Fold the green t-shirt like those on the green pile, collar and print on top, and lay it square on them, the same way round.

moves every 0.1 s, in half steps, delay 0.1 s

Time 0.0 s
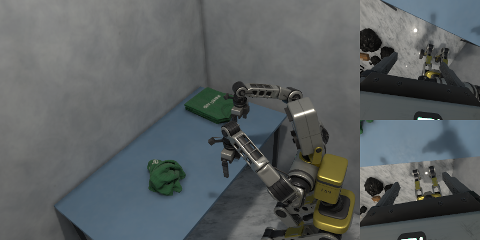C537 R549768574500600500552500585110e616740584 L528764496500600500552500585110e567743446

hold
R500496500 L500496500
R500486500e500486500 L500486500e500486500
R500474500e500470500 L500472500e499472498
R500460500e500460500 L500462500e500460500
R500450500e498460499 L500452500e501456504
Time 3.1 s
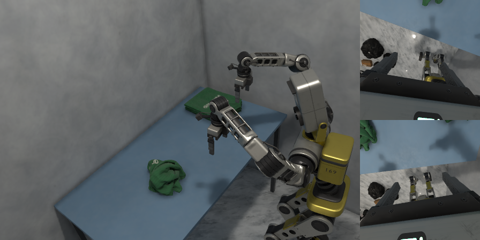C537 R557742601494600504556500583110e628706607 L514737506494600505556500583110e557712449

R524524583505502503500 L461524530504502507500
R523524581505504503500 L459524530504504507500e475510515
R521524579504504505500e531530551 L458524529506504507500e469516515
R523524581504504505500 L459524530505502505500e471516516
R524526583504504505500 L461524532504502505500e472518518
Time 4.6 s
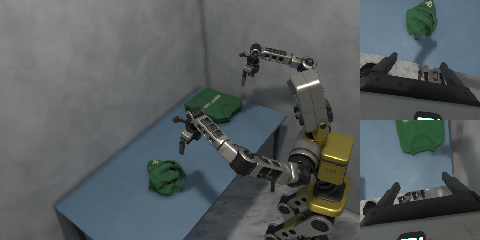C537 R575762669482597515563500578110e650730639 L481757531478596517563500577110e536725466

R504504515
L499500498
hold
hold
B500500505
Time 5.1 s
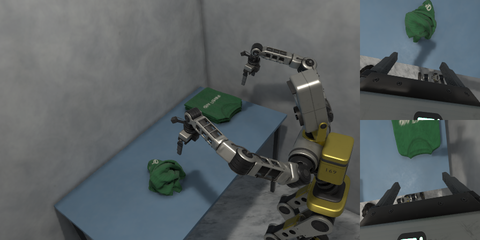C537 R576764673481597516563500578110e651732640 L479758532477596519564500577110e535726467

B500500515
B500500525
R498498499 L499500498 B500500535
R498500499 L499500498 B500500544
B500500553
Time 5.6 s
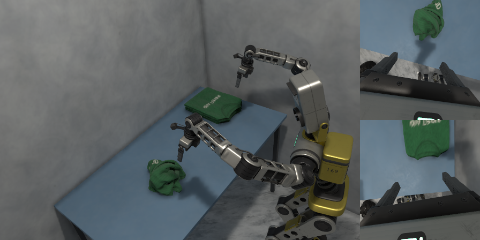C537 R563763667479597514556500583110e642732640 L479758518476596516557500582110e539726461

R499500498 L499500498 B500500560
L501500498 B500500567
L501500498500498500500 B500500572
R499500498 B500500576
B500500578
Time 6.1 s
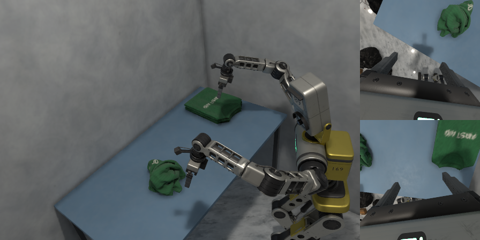C537 R529763645477597508534500594110e614732639 L484758480472596510534500594110e556726439

L500500500 B500500579
R500498500 B500500579
B500500577
B500500574
B500500570
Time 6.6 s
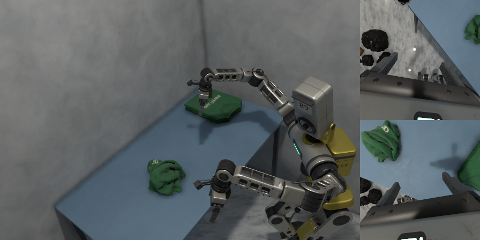C537 R497763608475597501505500600110e580732627 L503758437471596501505500600110e583726420

B500500565
B500500558
B500500550
R501500502 L499500502 B500500541
B500500532
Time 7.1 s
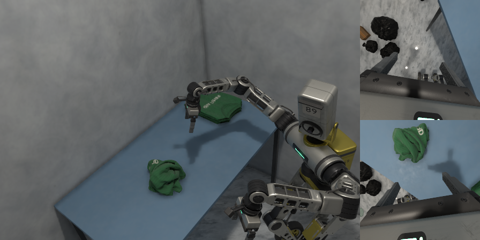C537 R481763575476597496483500598110e556732611 L525758410471596495482500598110e608726410

B500500522
R501500502 B500500512
R501500504 L499500502500502500500 B503500503
B512500500
R498502501 B526500500
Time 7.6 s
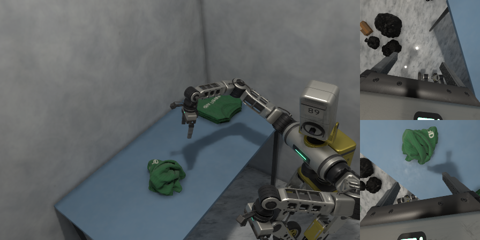C537 R478763567476597494477500597110e550732606 L531758404471596493478500597110e616726409

B539500500
B549500500
B556500500
B561500501
B563500501
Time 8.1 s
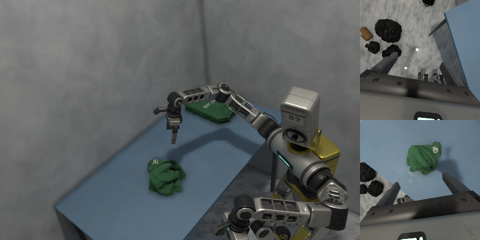C537 R455763558476597494477500597110e530732598 L507758395471596493478500598110e596726401

B561500501
B555500500
B547500500
B537500500
B526500500
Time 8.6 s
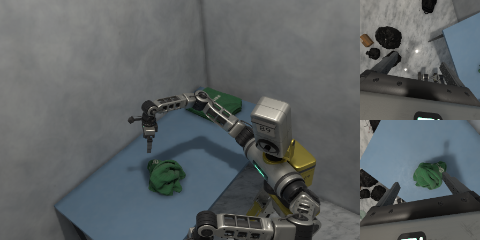C537 R426764546476597494477500597110e500732587 L479759384472596494478500597110e566726390

R502498501 B512500500
B503500497
B500500490
B503500481
B505500471
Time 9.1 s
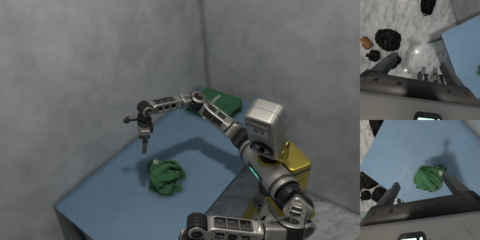C537 R423763548476597495479500598110e494732585 L473758385471596494480500598110e558726387

R499502502 L496500501 B507500462
R501500504500502500500 B509500454
L499500502 B510499447
B511499440
R501500502 L499500502 B512499434
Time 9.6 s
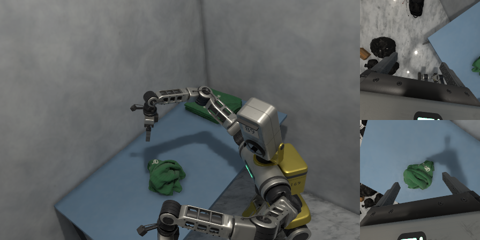C537 R429763572475597499496500600110e505732596 L450759403471596499496500600110e538726391

B513500429
B513499425
B513499422
B514499420
B514499419
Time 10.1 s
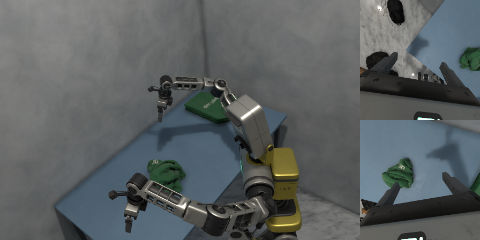C537 R448763610476597506524500597110e527732611 L421758441472596507524500597110e503726405

R500500500 B514499419
B514499421
B513499424
B513499427
B512499431
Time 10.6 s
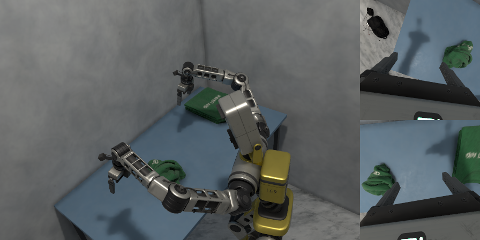C537 R480763642479597513552500585110e556732619 L404758489475596515552500585110e471726430

B511499437
B510500444
R499500498 B508500451
L499500498 B507500458
B506500466
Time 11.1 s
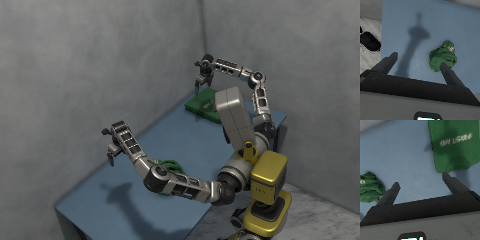C537 R508763658482597517569500572110e579732620 L401759526479596520569500572110e452726455

R498500501 L499500498 B505500476
B503500485
R497498497 L499500496
hold
hold
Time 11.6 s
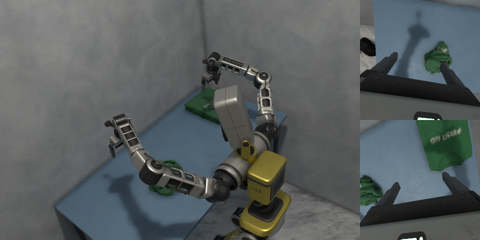C537 R516763662483597518574500567110e586732619 L401758536480596522574500567110e447726465

hold
R501502502
hold
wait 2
L528522502497498497494
L557544504494496493488
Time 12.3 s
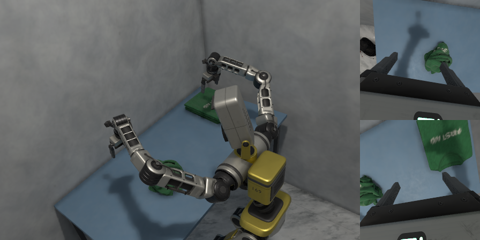C537 R516763662483597518574500567110e586732619 L401758536480596522574500567110e447726464

L568552506494496493500
L568550506494496493481
L568552506493496491500
L568552506493496491490
L568552506493496491500
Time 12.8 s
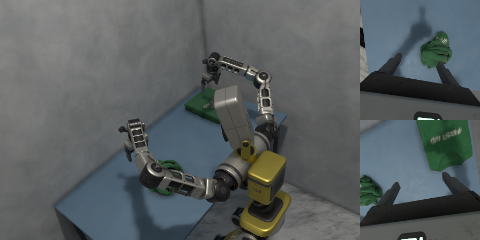C537 R516763662483597518574500567110e586732619 L418772537485598515571500570091e447726460

L568552506491496492494
L568552506491496492500e497504511
L566552506494494493494e496506514
L566550506494494493500
L568550506493496491493
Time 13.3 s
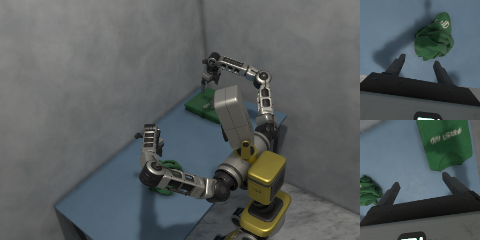C537 R516764662483597518574500567110e586732619 L437786539491599508568500574073e447726463

L568552506493496491500
L566552506493496491494
L568550506493496491500e491512534
L564552505494496493500e478534531
L538558504e474544524
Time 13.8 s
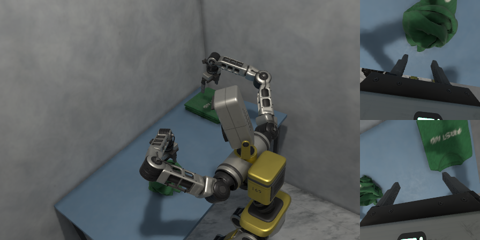C537 R516763662483597518574500567110e586732619 L455800541498600501564500576060e446727471

L513566501499500498497e478544517
L500568500e481540514
L500568500e483542513
L500566500e483544513
L500562500e484544511
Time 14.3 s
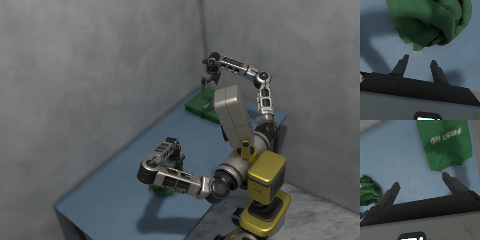C537 R516764662483597518574500567110e586732619 L460818541500600500564500577057e440738476

L498538501e492526509
L498514501500500500497e496510501
hold
hold
hold
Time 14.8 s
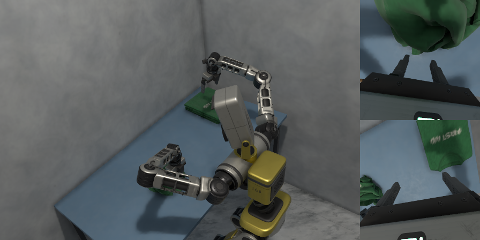C537 R516763662483597518574500567110e586732619 L460826541500600500564500577054e438745478

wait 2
L498498499
L491496496501496502500
L483494492501494504500
L478492488501494504500e503486482
L471488485501492504500e505482480
L466484483502488506500e505480474
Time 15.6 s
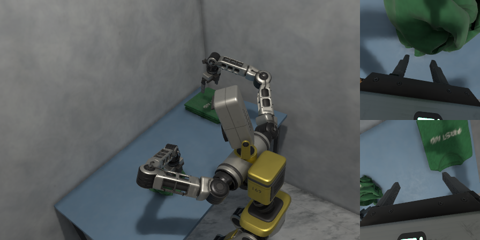C537 R516764662483597518574500567110e586732619 L457825540498600500561501579054e438743475

L460482478502486506500e506480469
L457480475502486506500e509478464
L454478471504484507500e509478460
L451474468504482507500e512478455
L450472462504480507500e515476450
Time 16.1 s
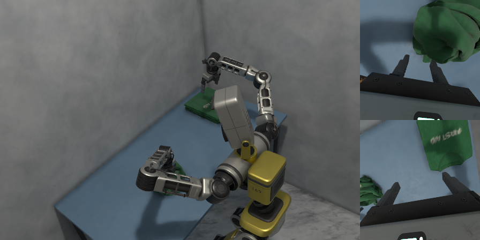C537 R516764662483597518574500567110e586732619 L446820533492600502550502586054e440737466

L449472460506476507500e516480446
L453470457508476506500e518482441
L453470453509476504500e522486438
L457470452511474503500e523492435
L462472453513474502500e525498433
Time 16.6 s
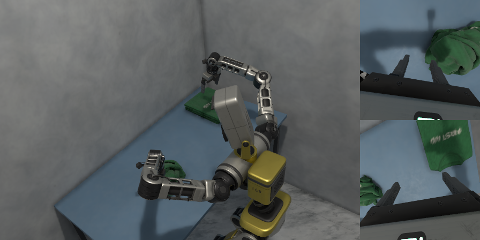C537 R516764662483597518574500567110e586732619 L434813523487599506533498594054e445733451

L466474454515474500500e526502432
L470478454516474498500e527510434
L477482457520474496500e528518436
L483486463521476494500e527526434
L489490470521478492500e523534442
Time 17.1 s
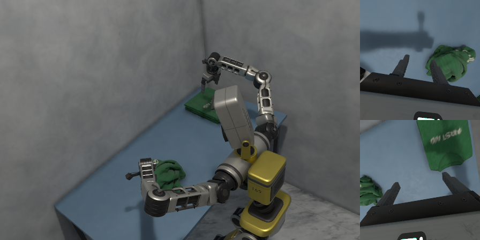C537 R516764662483597518574500567110e586732619 L424805509484597519506482598054e453735432

L495496474522480490500e522540446
L503502482524484489500e521546450
L508506491523488487500e517554456
L513508501521490486500e510560464
L517512508521494486500e506562476
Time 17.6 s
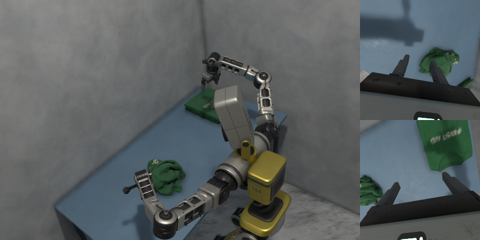C537 R516763662483597518574500567110e586732619 L423805503489592538487461591054e458747417

L523514516518498484500e501566481
L527516523516502485500e494566493
L531518529515506485500e488560503
L535516536511510487500e486560510
L540514538509514487500e478556519
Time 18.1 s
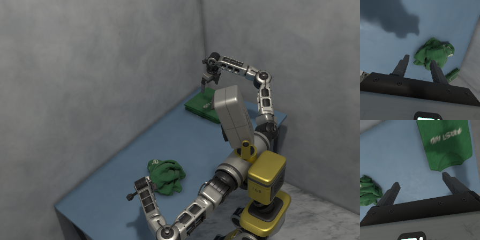C537 R516764662483597518574500567110e586732619 L430809508501585553480448583054e458764413

L543512542505518488500e474548526
L544510546504522491500e471542535
L547506547502524493500e468534542
L551506546501526496500e469526544
L550502544498528501500e468516547
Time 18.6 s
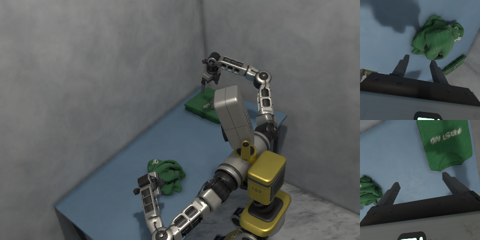C537 R516764662483597518574500567110e586732619 L442812520519581555489446583054e451777421

L549500540496528501500e467506551
L546500537495528504500e468502555
L545500533493528506500e470494554
L543500527492528509500e472488556
L538498523491526511500e474476555
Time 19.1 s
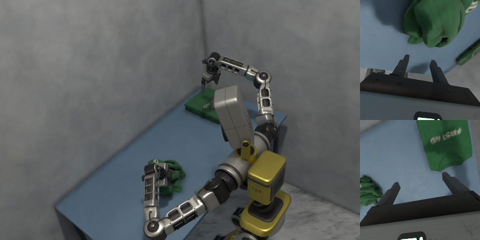C537 R516763662483597518574500567110e586732619 L455812531531584545513450585054e442779436

L532500516489524513500e478470554
L526500511487524514500e481468549
L521500507485522515500e484468546
Re502496499 L516500504486520516500e487464543
Re499498498 L511502501488518518500e491460540
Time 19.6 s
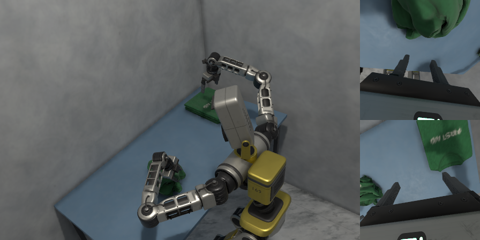C537 R516763662483597518574500567110e586732619 L463812535529592528539463584054e436771450

L506502498487516518500e494462537
L503500497486514516500e497458532
L499498496488512516500
L496498495488510516500e500462523
L494498493490510515500
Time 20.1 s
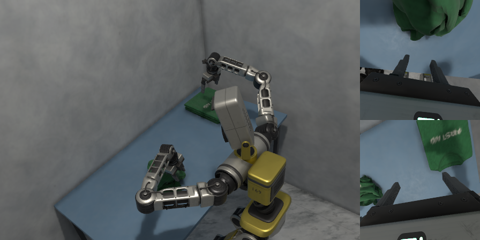C537 R516764662483597518574500567110e585732618 L464812535516598512556481581054e435761459

L492498494492508515500e503468518
L492498494491506513500e502472516
L492498494493504510500e504474513
L494498493494504508500e505480509
L495498495495502505500e504484507
